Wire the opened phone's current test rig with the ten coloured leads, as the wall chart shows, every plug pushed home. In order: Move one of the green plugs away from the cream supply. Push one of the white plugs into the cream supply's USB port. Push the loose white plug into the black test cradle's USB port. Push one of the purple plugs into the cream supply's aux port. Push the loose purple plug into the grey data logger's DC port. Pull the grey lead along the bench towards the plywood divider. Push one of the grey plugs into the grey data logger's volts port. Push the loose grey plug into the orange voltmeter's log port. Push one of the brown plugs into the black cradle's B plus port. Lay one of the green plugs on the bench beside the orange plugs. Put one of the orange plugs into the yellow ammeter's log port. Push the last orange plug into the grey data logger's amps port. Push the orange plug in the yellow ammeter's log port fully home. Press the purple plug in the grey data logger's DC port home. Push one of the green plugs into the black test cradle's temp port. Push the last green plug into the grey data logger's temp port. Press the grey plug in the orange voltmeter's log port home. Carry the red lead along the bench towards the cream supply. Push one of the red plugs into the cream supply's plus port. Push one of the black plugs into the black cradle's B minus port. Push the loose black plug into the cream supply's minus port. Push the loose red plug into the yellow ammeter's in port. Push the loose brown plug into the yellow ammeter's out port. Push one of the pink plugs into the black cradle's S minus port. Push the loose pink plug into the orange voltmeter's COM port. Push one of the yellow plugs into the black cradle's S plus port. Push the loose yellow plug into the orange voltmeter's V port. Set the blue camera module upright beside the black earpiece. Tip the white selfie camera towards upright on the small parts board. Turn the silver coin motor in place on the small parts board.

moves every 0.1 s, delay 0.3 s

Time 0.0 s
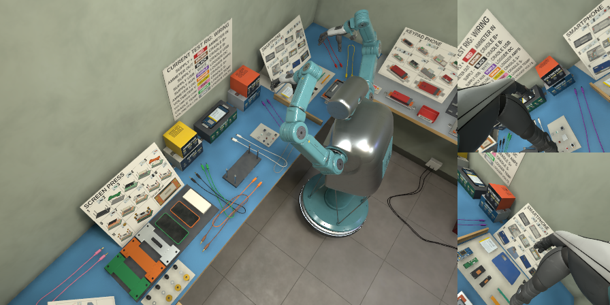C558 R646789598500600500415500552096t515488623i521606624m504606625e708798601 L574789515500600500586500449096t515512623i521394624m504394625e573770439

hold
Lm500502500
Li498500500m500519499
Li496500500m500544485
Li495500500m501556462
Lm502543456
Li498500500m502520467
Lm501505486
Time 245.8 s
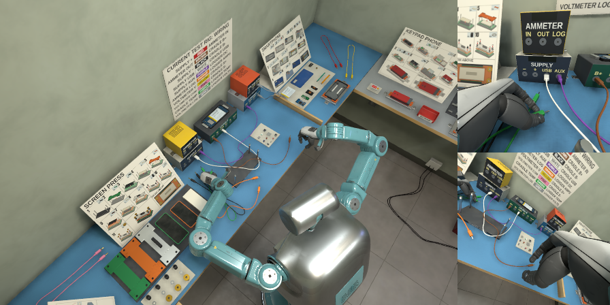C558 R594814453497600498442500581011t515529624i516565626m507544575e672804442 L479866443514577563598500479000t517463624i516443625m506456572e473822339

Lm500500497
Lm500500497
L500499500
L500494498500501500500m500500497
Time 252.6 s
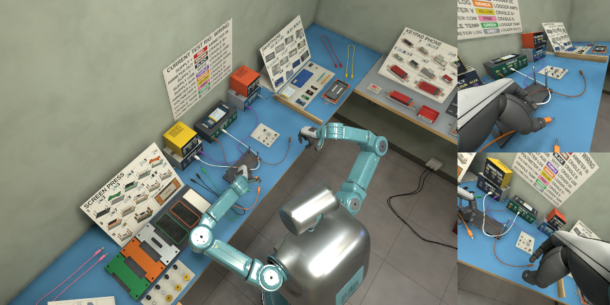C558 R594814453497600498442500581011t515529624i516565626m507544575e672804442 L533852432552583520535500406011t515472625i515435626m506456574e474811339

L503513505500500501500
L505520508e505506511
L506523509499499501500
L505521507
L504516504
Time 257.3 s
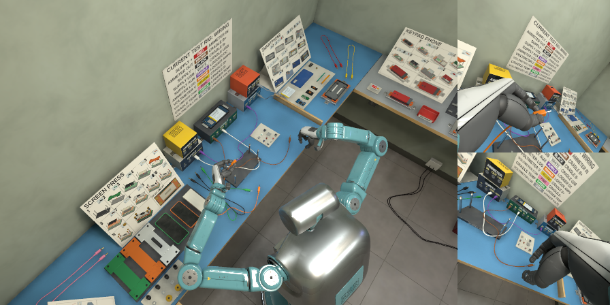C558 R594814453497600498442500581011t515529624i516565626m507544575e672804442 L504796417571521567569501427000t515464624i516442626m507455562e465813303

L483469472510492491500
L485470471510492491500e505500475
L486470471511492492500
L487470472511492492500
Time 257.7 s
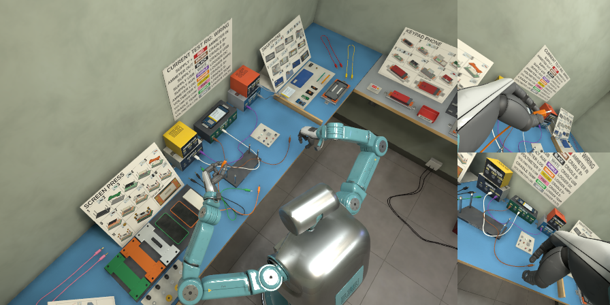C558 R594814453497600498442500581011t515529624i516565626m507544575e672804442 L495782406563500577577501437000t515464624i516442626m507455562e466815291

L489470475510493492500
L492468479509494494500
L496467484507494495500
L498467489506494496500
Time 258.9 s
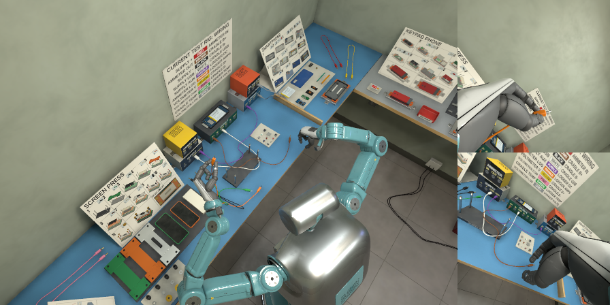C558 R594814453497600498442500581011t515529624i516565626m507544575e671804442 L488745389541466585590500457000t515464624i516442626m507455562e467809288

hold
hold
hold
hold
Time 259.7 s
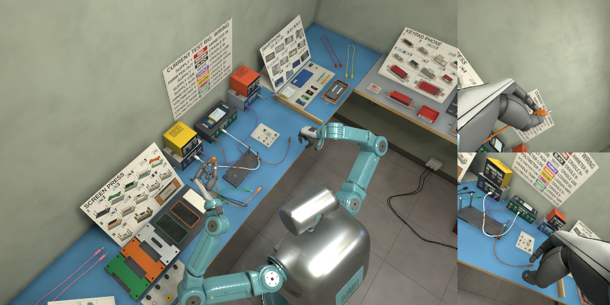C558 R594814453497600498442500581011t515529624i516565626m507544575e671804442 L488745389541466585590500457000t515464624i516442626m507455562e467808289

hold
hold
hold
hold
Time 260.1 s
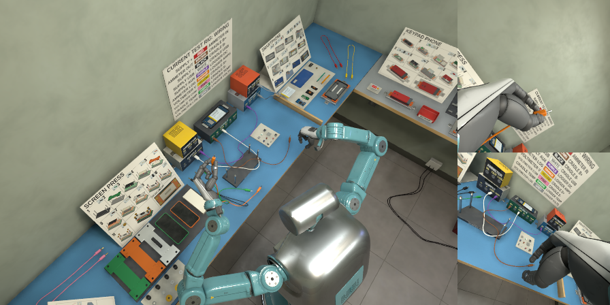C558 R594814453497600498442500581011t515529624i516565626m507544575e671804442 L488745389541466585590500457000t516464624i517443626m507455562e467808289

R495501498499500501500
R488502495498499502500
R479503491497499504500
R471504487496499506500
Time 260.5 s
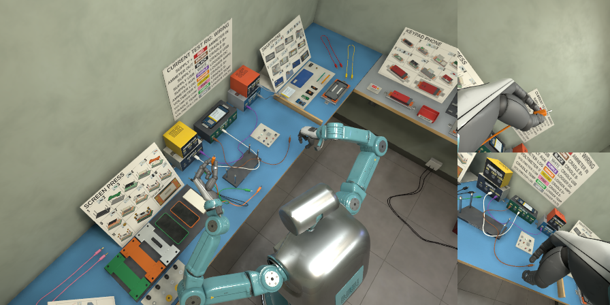C558 R594814453497600497442500581011t515529624i516565626m507544575e671804443 L488745389541466585590500457000t516464624i517443626m507455562e467808289

R462506484494498508500
R455507481493498509500
R451508480492498510500e475491508
R450508479492498511500
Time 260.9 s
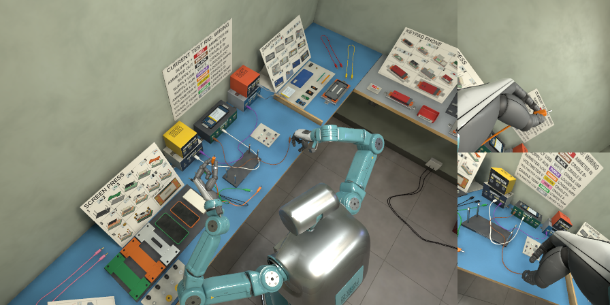C558 R581815448489599491440500580011t515529624i516565626m507544575e665802445 L488745389541466585590500457000t516464624i517443626m507455562e467808289

R451508478492498511500 L501495499500501500500
R451510479492498510500 L501490500500503500500
R453511480493497509500 L502484500500505500500
R456513480494496508500 L502481499500506500500
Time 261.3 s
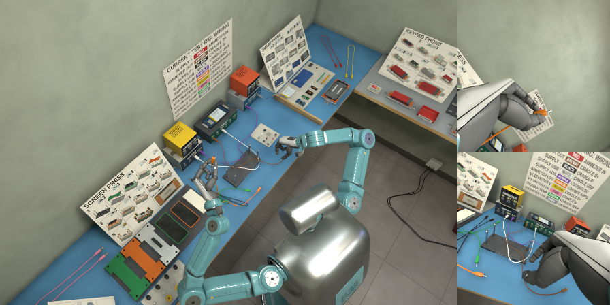C558 R557819437474594478437501578011t515529624i516565626m507544575e653799449 L488743389541466584590500456000t516464624i517443626m507455562e467808289

R459515481494495507500e471504506 L503479498500507500500
R461517482494494506500e474506505 L502479499500507500500
R463517483495494506500 L502480499500507500500
R464518484496494506500 L502480499500507500500t501491497i501511496
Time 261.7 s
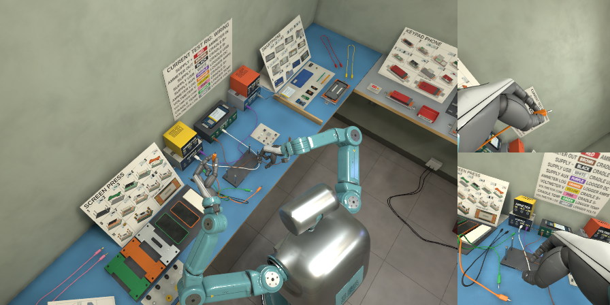C558 R539825429467589468432501573011t515529624i516565626m507544575e639800452 L490735388549466580585500448000t516464624i517443626m507455562e467805291

R467516484496495505500 L502480499501506500500t501489497i501513495
R471514486496495504500 L503480499501506500500t501492498i501509497
R478511490497496503500 L502483500500506500500
R485508493498498503500 L502487500500505500500
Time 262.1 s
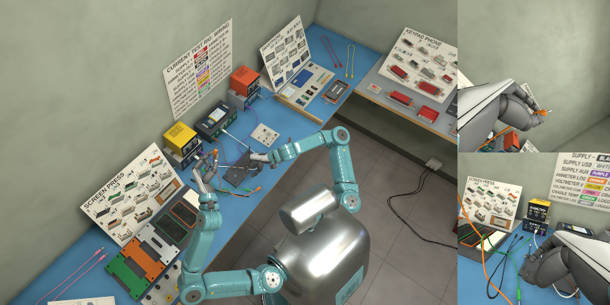C558 R525831422464584460427501568011t515529624i516565626m507544575e627804454 L491728388556466575580500440000t516464624i516443625m507455562e468802295

R493504496 L501492499
R498501499
hold
hold
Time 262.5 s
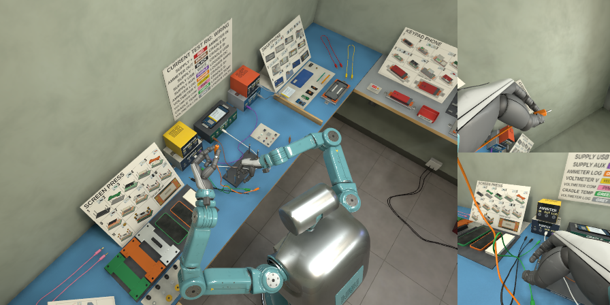C558 R518834419463582456424500565011t515529624i516565626m507544575e621808454 L492722387561466571576500435000t516465625i516443625m507455562e468799298

hold
hold
hold
hold
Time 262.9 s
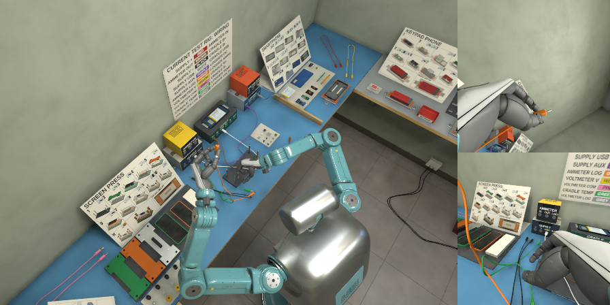C558 R518834419463582456424500565011t515529624i516565626m507544575e621808454 L492722387561465572576500435000t516465625i516443625m507455562e468799298

hold
hold
hold
hold
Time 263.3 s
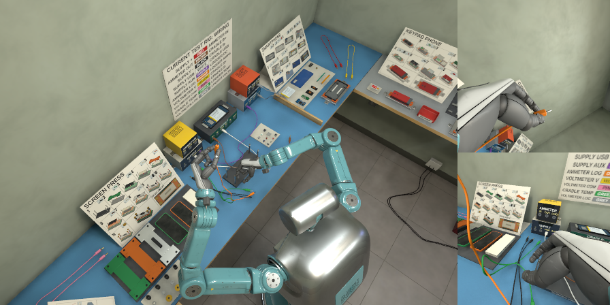C558 R518834419463582456424500565011t515529624i516565626m507544575e621808454 L492722387561465572576500435000t516465625i516443625m507455562e468799298

hold
hold
L500494500
L500487499
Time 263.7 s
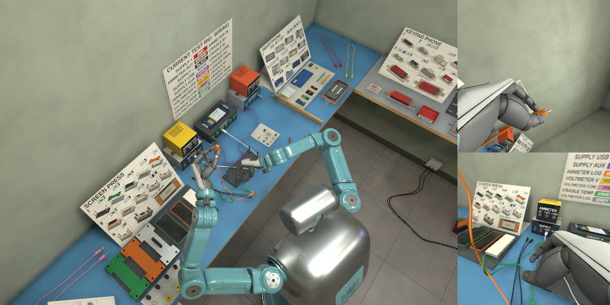C558 R518834419463582456424500565011t515529624i516565626m507544575e621808454 L492722387561465572576500435000t516465625i516443625m507455562e468799298

L501480498e505485506
L501474498
L501470498
L500470498
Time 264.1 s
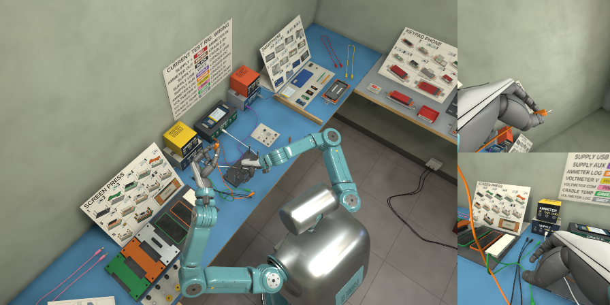C558 R518834419463582456424500565011t515529624i516565626m507544575e622807454 L492716387561466572576500435000t516465625i516443625m507455562e469796300

L500470498t500490497i501510496
L501470498t500488496i502512495
L502470499t501486496i503514495
L503470499t502484495i503515494
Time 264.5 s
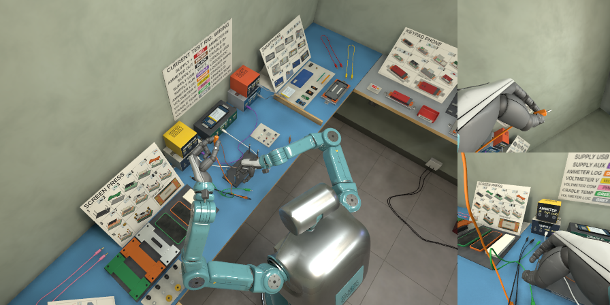C558 R518834419463582456424500565011t515529624i516565626m507544575e622807454 L492705386561466571576500435000t516464625i516443625m507455562e473788305

L503470500t502483494i503517493
L503471500t502482493i502518492
L502477500
L502484500
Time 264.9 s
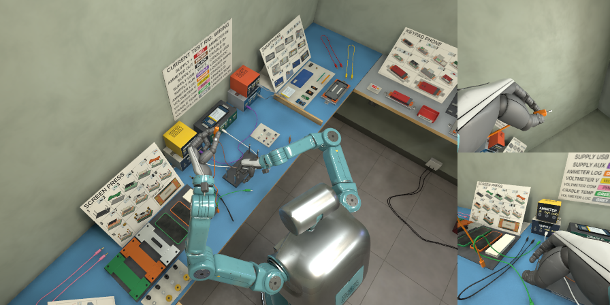C558 R518834419463582456424500565011t515529624i516565626m507544575e622807454 L493692386561466571576500435000t516464625i517444625m507455562e480778311

L501492500t502485495i503515494
L500497500t501491497i502510497
Lt501493498i501508498
Li501508497
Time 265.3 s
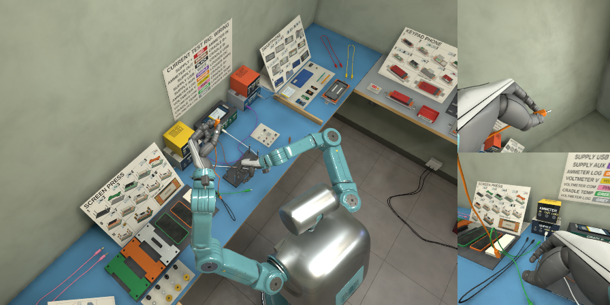C558 R518834419463582456424500565011t515529624i516565626m507544575e622807454 L494685386561466571576500435000t516464624i516444625m507455562e485772314

hold
L500500500
hold
hold
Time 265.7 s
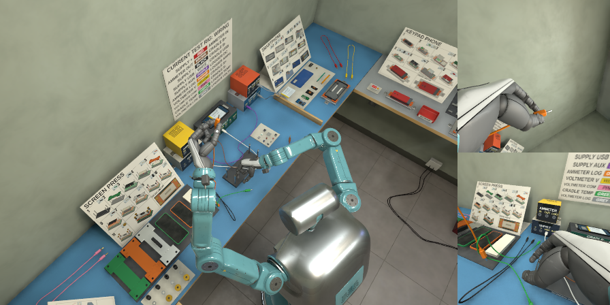C558 R518834419463582456424500565011t515529624i516565626m507544575e622807454 L493685386561465572576500435000t516465625i516443625m507455562e485772314

hold
hold
hold
hold
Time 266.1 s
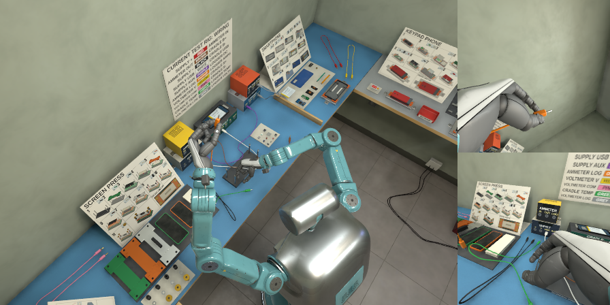C558 R518834419463582456424500565011t515529624i516565626m507544575e622807454 L493685386561465572576500435000t516465625i517443625m507455562e485772314

hold
hold
hold
hold
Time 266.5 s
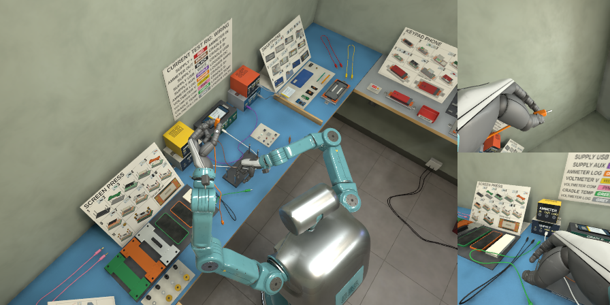C558 R518834419463582456424500565011t515529624i516565626m507544575e622807454 L493685386561465572576500435000t516465625i517443625m507455562e485772314

hold
hold
hold
hold
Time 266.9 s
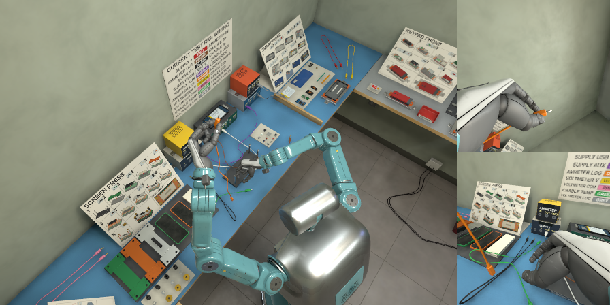C558 R518834419463582456424500565011t515529624i516565626m507544575e622807454 L493685386561465572576500435000t516465625i517443625m507455562e485772314

hold
hold
hold
hold
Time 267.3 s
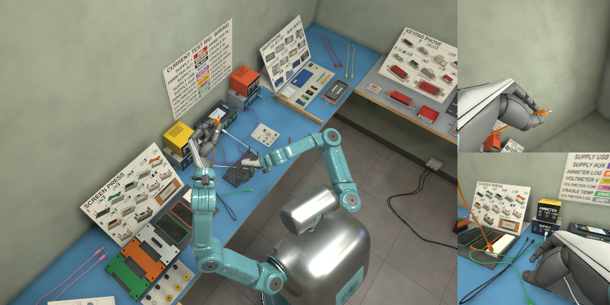C558 R518834419463582456424500565011t515529624i516565626m507544575e622807454 L493685386561465572576500435000t516465625i517443625m507455562e485772314

hold
hold
hold
hold
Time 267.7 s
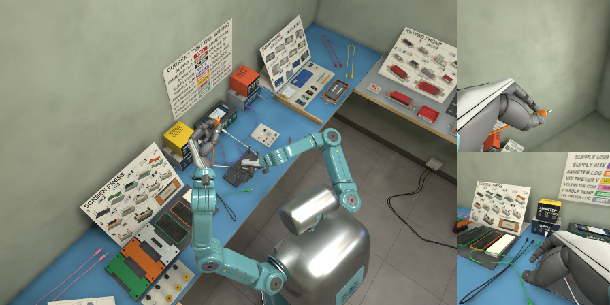C558 R518834419463582456424500565011t515529624i516565626m507544575e622807454 L493685386561465572576500435000t516465625i517443625m507455562e485772314

hold
hold
hold
hold
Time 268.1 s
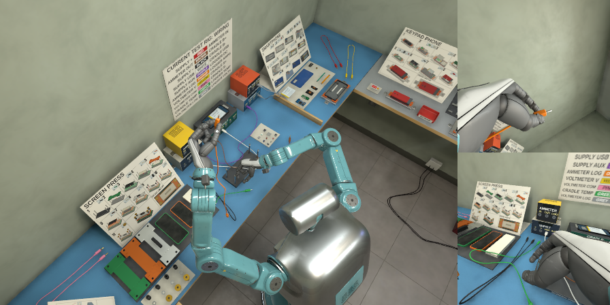C558 R518834419463582456424500565011t515529624i516565626m507544575e622807454 L493685386561465572576500435000t516465625i517443625m507455562e485772314

hold
hold
Lt502491498
hold
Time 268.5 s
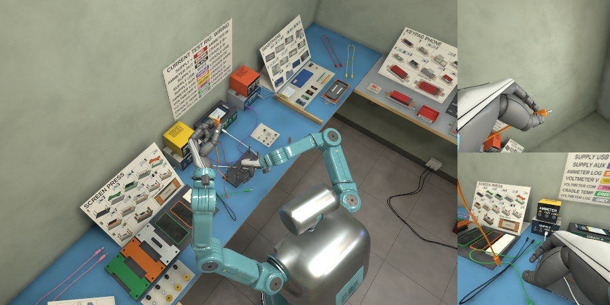C558 R518834419463582456424500565011t515529624i516565626m507544575e622807454 L493685386561465572576500435000t516465625i517443625m507455562e485772314

hold
hold
hold
hold
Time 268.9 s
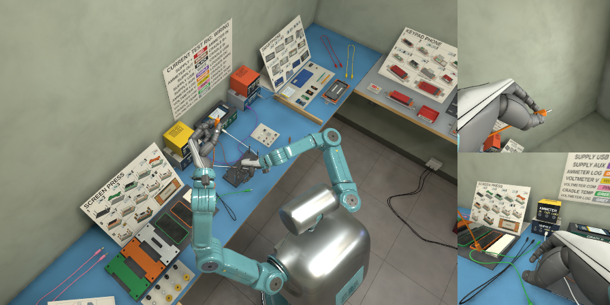C558 R518834419463582456424500565011t515529624i516565626m507544575e622807454 L493685386561465572576500435000t517465625i517443625m507455562e485772314

hold
hold
hold
hold
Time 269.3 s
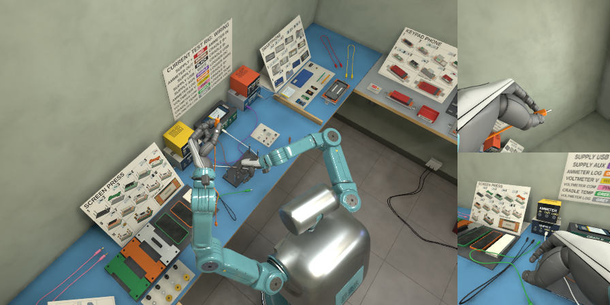C558 R518834419463582456424500565011t515529624i516565626m507544575e622807454 L493685386561465572576500435000t517465625i517443625m507455562e485772314

hold
hold
hold
hold
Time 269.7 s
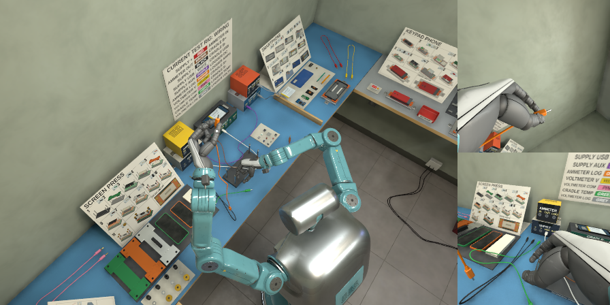C558 R518834419463582456424500565011t515529624i516565626m507544575e622807454 L493685386561465572576500435000t517465625i517443625m507455562e485772314

hold
hold
hold
hold
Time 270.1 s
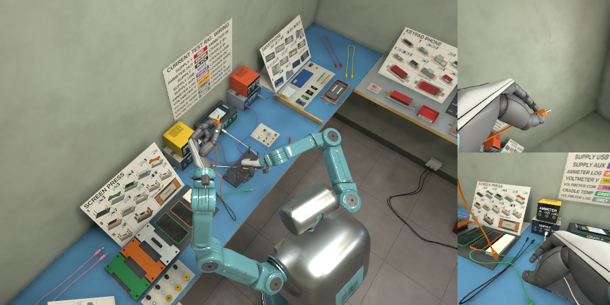C558 R518834419463582456424500565011t515529624i516565626m507544575e622807454 L493685386561465572576500435000t517465625i517443625m507455562e485772314

hold
hold
hold
hold
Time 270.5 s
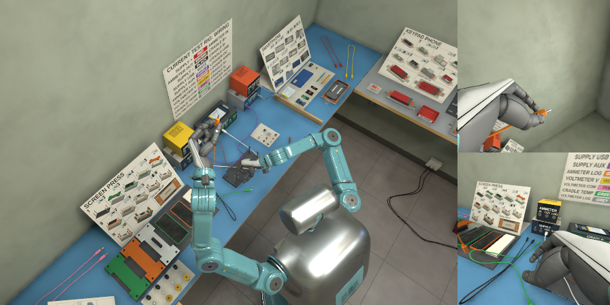C558 R518834419463582456424500565011t515529624i516565626m507544575e622807454 L493685386561465572576500435000t517465625i517443625m507455562e485772314

hold
hold
hold
hold
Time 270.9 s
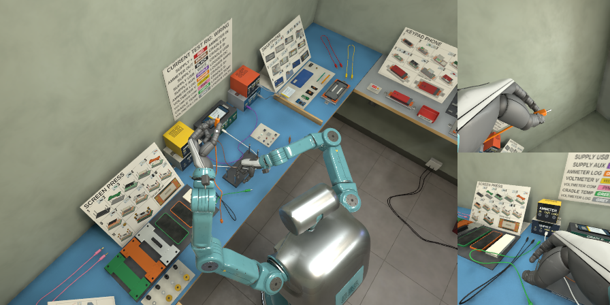C558 R518834419463582456424500565011t515529624i516565626m507544575e622807454 L493685386561465572576500435000t517465625i517443625m507455562e485772314

hold
hold
hold
hold
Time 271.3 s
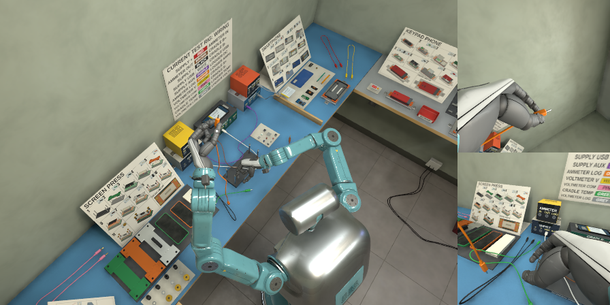C558 R518834419463582456424500565011t515529624i516565626m507544575e622807454 L493685386561465572576500435000t517465625i517443625m507455562e485772314

hold
hold
hold
Lt500491497
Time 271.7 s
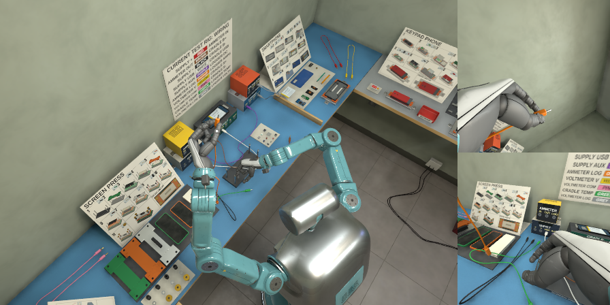C558 R518834419463582456424500565011t515529624i516565626m507544575e622807454 L493685386561465572576500435000t517465625i517443625m507455562e485772314

hold
hold
hold
hold
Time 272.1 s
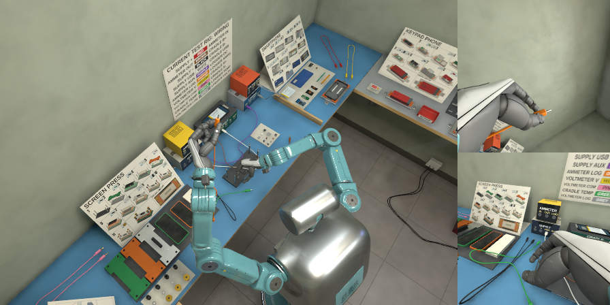C558 R518834419463582456424500565011t515529624i516565626m507544575e622807454 L493685386561465572576500435000t516464625i516443625m507455562e485772314

hold
hold
hold
hold
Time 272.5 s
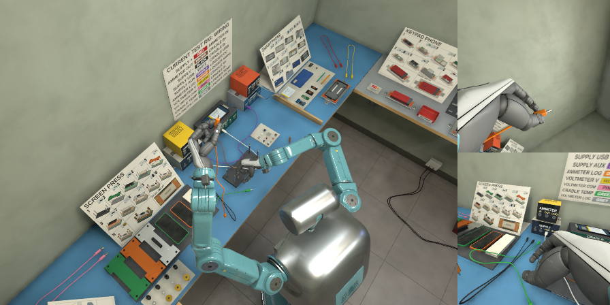C558 R518834419463582456424500565011t515529624i516565626m507544575e622807454 L493685386561465572576500435000t516464625i516443625m507455562e485772314

hold
hold
hold
hold
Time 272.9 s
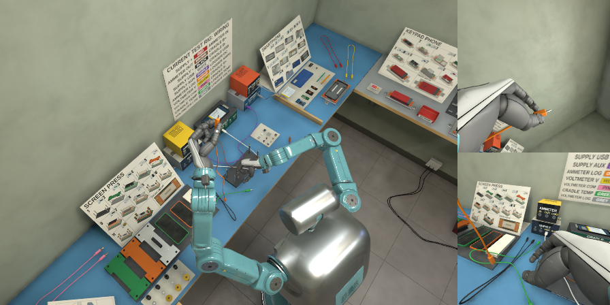C558 R518834419463582456424500565011t515529624i516565626m507544575e622807454 L493685386561465572576500435000t516464625i516443625m507455562e485772314

Lt501491497i501507498
hold
hold
hold
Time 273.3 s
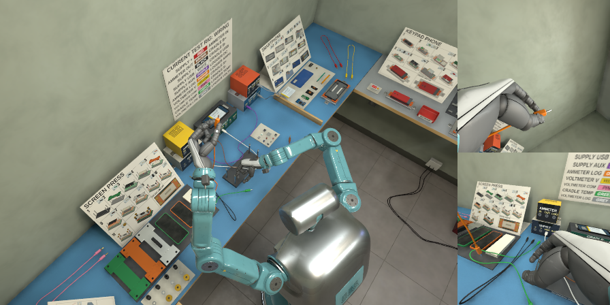C558 R518834419463582456424500565011t515529624i516565626m507544575e622807454 L493685386561465572576500435000t516464625i516443625m507455562e485772314

hold
hold
hold
hold
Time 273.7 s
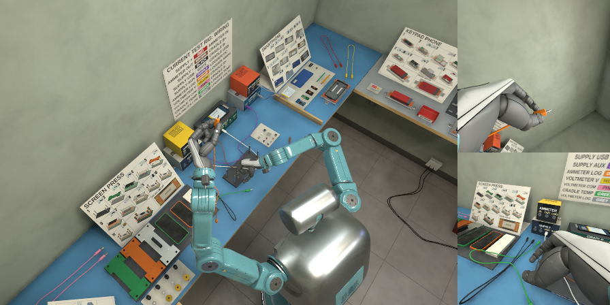C558 R518834419463582456424500565011t515529624i516565626m507544575e622807454 L493685386561465572576500435000t516464624i516442626m507455562e485772314

hold
hold
hold
hold
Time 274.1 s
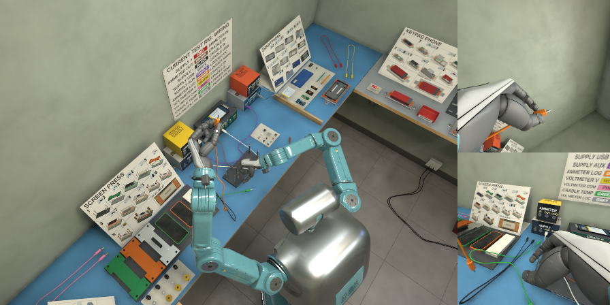C558 R518834419463582456424500565011t515529624i516565626m507544575e622807454 L493685386561465572576500435000t516464624i516442626m507455562e485772314

hold
hold
hold
Lt501493498i501509497
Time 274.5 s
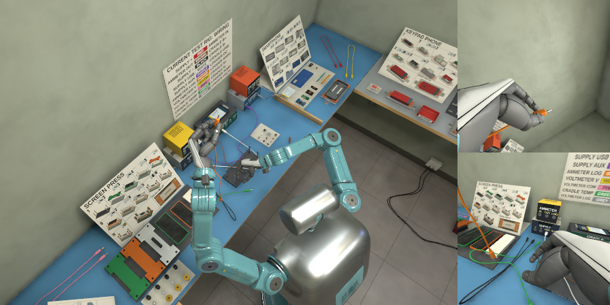C558 R518834419463582456424500565011t515529624i516565626m507544575e622807454 L493685386561465572576500435000t516464624i516442626m507455562e485772314

hold
hold
hold
hold
